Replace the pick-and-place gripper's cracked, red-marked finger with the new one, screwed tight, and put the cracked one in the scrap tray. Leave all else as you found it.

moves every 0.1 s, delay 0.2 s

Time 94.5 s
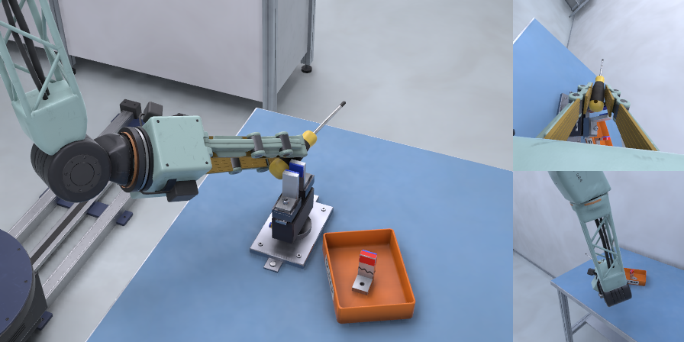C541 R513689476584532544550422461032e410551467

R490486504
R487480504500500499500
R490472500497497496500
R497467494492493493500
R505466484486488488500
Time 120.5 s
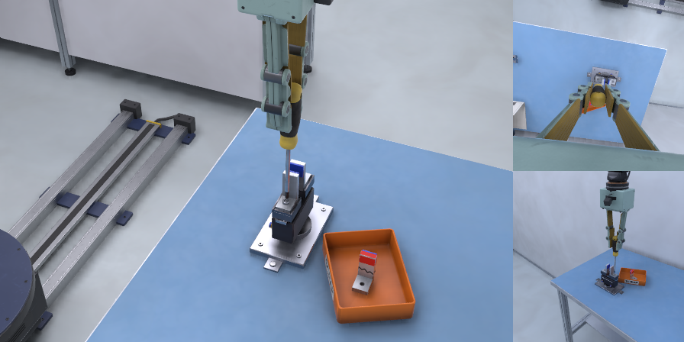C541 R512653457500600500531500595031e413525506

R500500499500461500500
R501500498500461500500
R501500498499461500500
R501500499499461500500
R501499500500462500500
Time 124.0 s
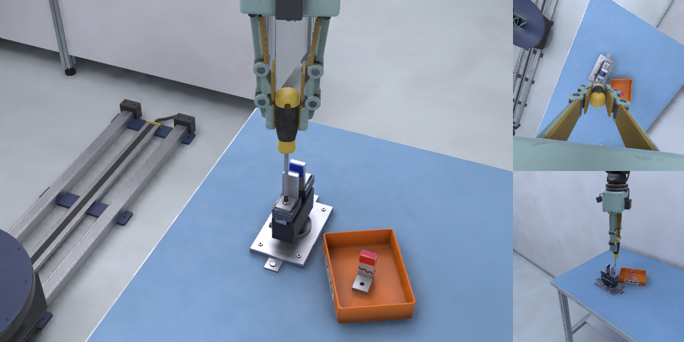C541 R513655458499600500599501484031e415526506

R502503499500541499500
R502503499500541499500
R502503499499541499500
R502503498500541499500
R502503498499540499500
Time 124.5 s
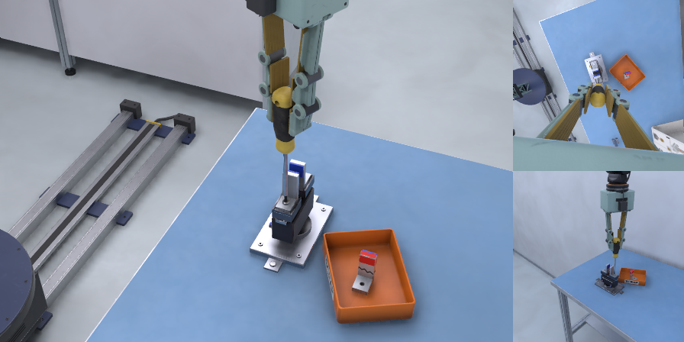C541 R513655457499600500560501420031e415527506

R501503498499540499500
R501503498499541499500
R500503498499539499500
R501503499499524499500
R501503499
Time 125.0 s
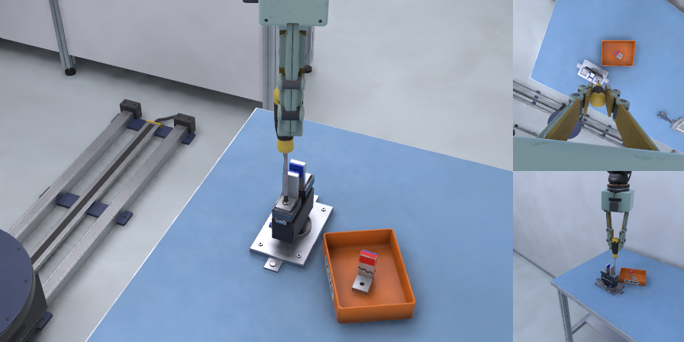C541 R514655457500600501488501401031e416527505

R500503499499502500500
hold
R500503500
R500502500
R500498500
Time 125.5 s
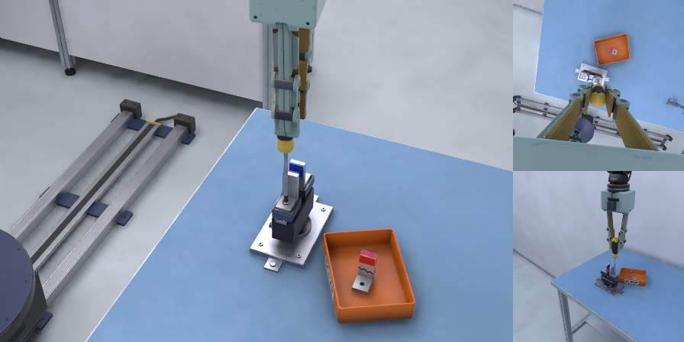C541 R514655456500600500474501404031e415527505

R500495500500497500500
R500494501500483500500
R500497502499467500500
R500499502499460500500
R500500501500460500500
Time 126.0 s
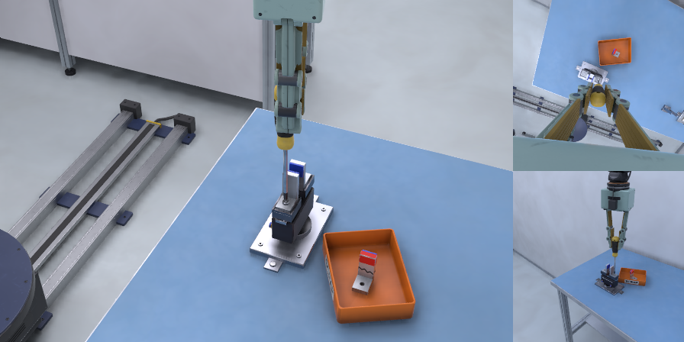C541 R514653457500600500492500400031e415526506

R499500501500461500500
R499500501500461500500
R499499502500460500500
R499500501500460500500
R498500501500461501500
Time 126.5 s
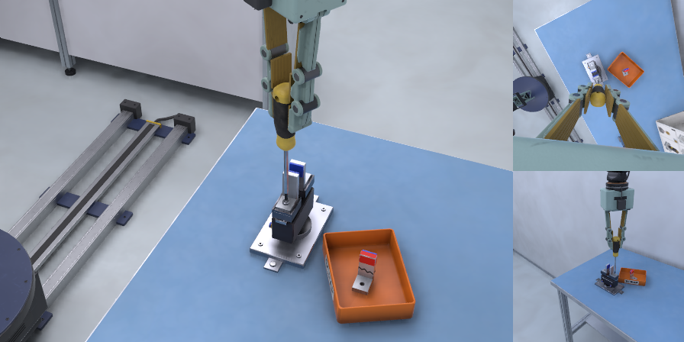C541 R513653457501600500564499423031e414526506

R498500500500461500500
R499500500500461500500
R499500500500461500500
R499499500500461500500
R498499499500461500500
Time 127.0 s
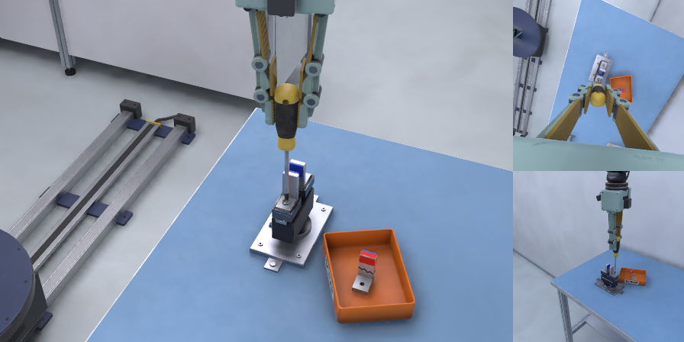C541 R513653458501600500599499488031e414525506

R498500499499461500500
R499500499499461500500
R499500499499461500500
R499500499500462500500
R499500499500462500500
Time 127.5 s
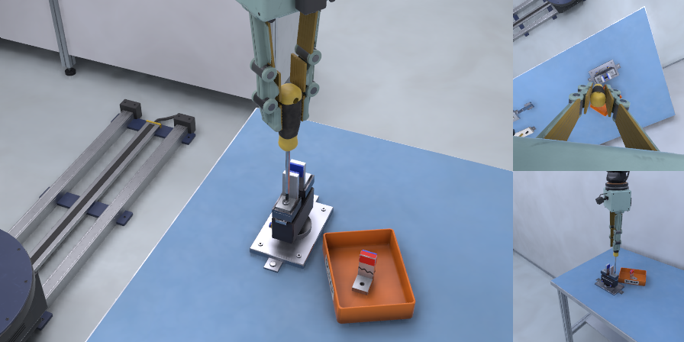C541 R512653457501600500581500559031e413525506

R499499498500461500500
R500499498499461500500
R500500498499461500500
R500500499500461500500
R500500498500461500500
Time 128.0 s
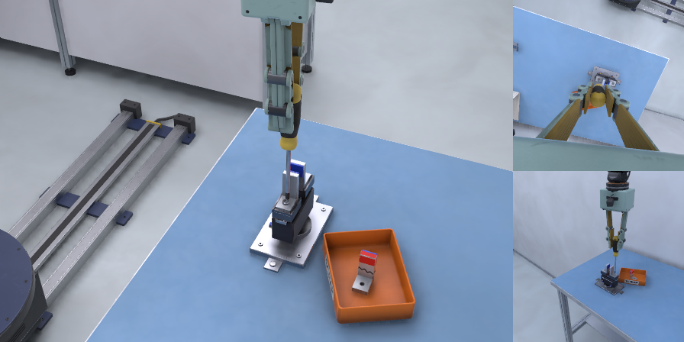C541 R512653457501600500519500598031e413525506

R501500498500461500500
R501500499499461500500
R501500499499461500500
R501499499499461500500
R501500499500461500500
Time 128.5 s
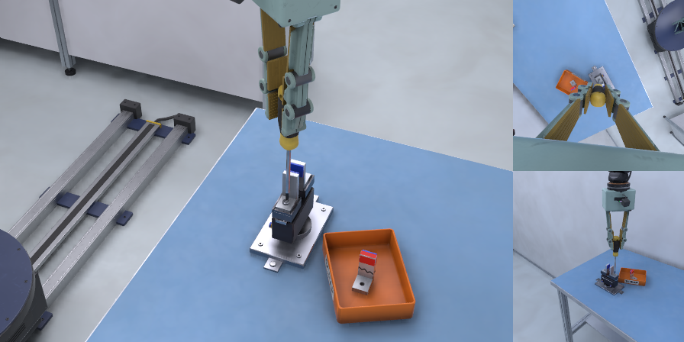C541 R512653456500600500446500584031e413525505

R501500500500461500500
R502500500500460500500
R502500500500461500500
R501504500500475500500
R500508500500494500500
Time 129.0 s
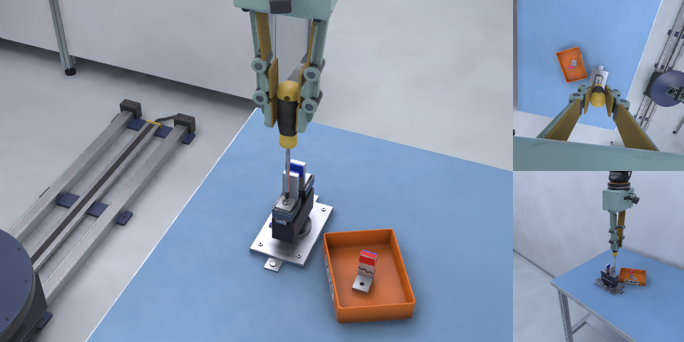C541 R513653456500600500403500524031e414526505

R499506500500515499500
R499504500500532499500
R499503500500539500500
R499503500500540500500
R499503500500540500500
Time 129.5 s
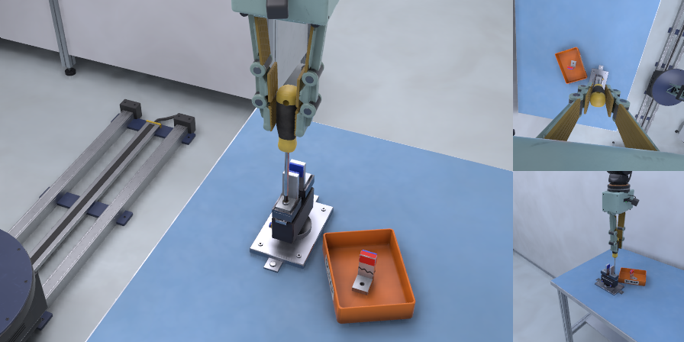C541 R512655456501600500408501540031e414526505

R499503501500540499500
R500503501500540500500
R500503501500540500500
R500503501500540500500
R500503501501540499500
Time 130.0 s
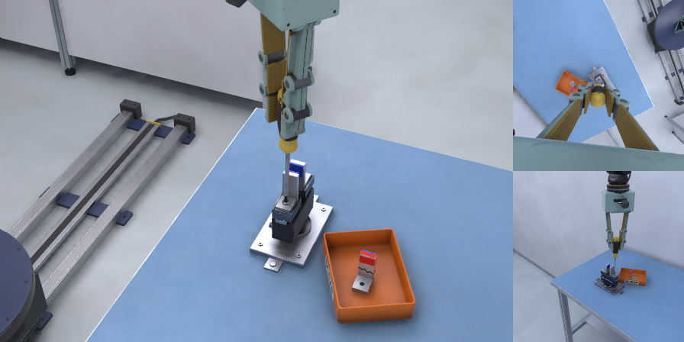C541 R512655456500600500461500592031e414526505

R500503501500540499500
R500503501500540499500
R501503502500540500500
R501503501501540500500
R501503501501540499500
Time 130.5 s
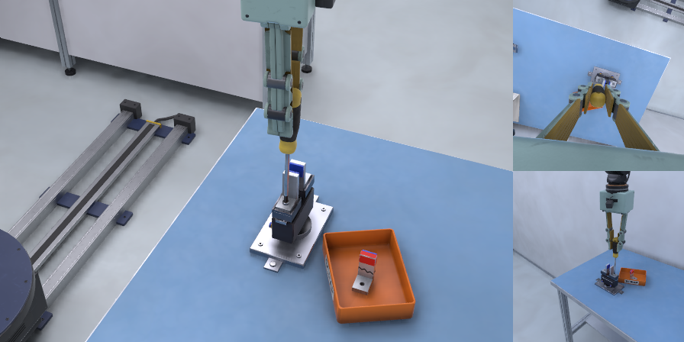C541 R512655457500600500534500594031e414525506

R501503501500540499500
R502503502500540499500
R502503501500540500500
R502503501501539499500
R502503500501540499500
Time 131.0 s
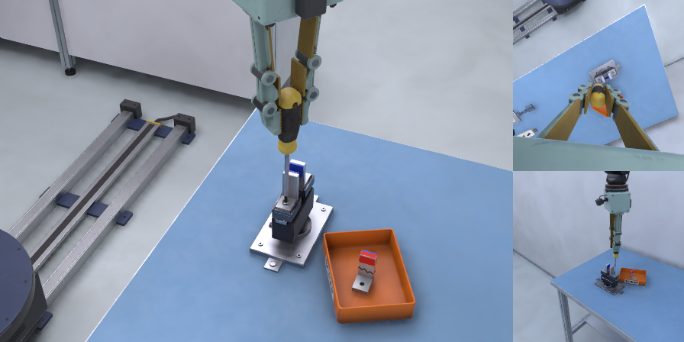C541 R512655458500600499590501545031e414525506

R502503500500540499500
R502503500500540499500
R502503500500540499500
R502503500500539499500
R502503500500540499500
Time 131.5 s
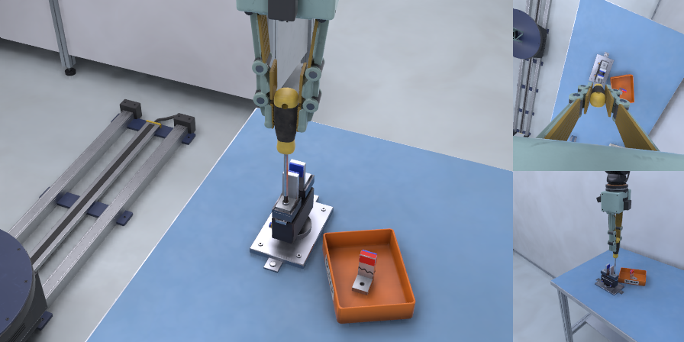C541 R513655458500600500596500471031e415526506

R502503499500541499500
R502503499500541499500
R502503499500541499500
R501503499499540499500
R502503498499540499500
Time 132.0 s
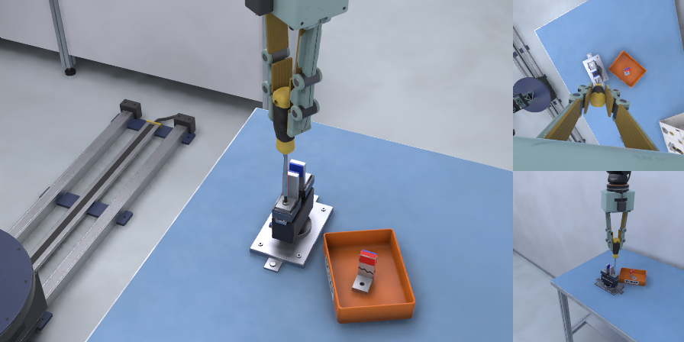C541 R513655457499600501549501413031e416527506

R501503498500541499500
R501503498500540499500
R500503499499527499500
R501503499499511500500
hold
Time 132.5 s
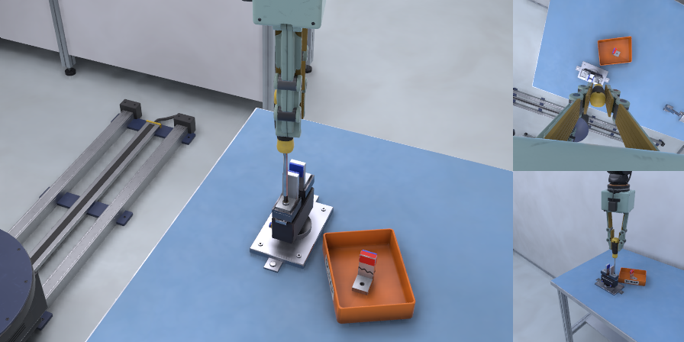C541 R514655457500600501478501402031e415527505

hold
R500498500
R500495501499497499500
R499494501499483500500
R499496502500467500500
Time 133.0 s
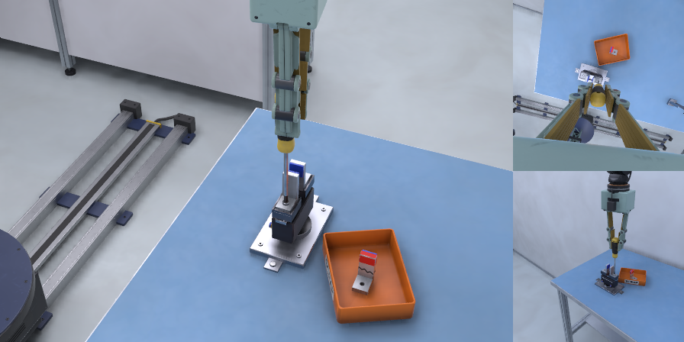C541 R514655456500600500474500403031e415527505

R500500502500461500500
R500500501500461500500
R499499501500461500500
R499500501500460500500
R498500501500460500500
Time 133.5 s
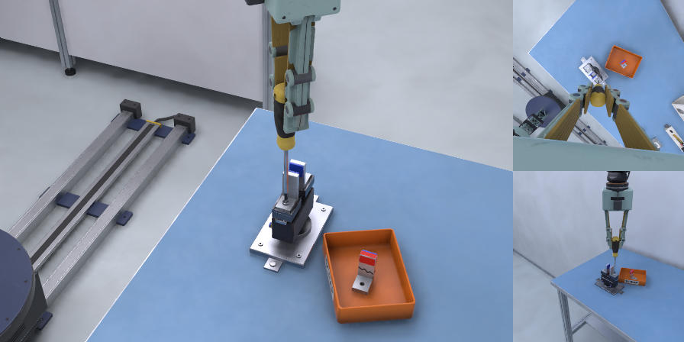C541 R514653457501600500537500407031e414526506

R498500501500460500500
R499500500500461500500
R499500500499461500500
R499500500499461501500
R498499500500461500500
